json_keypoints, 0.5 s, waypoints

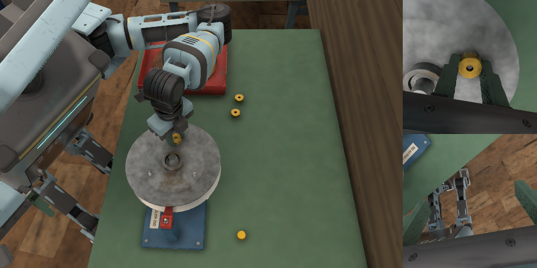R 354 -247 355, 0 0 -100, 0 -100 0, 110. L 383 145 148, 0 0 -100, 25 97 0, 27. Base. Camera 712 -211 882, -31 45 -84, 87 49 -6
{"right": {"points": [354.3, -247.4, 475.3, 354.4, -182.4, 355.3, 354.4, -312.4, 355.3]}, "left": {"points": [382.9, 145.2, 267.6, 388.5, 168.0, 147.6, 376.7, 122.2, 147.7]}, "base": [0.0, 0.0, 0.000]}

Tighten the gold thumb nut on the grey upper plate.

{"right": {"points": [353.9, -247.6, 475.2, 354.0, -182.5, 355.2, 354.0, -312.5, 355.2]}, "left": {"points": [382.7, 145.8, 268.4, 388.7, 153.3, 148.4, 376.1, 137.7, 148.5]}, "base": [-0.1, -0.3, 0.000]}
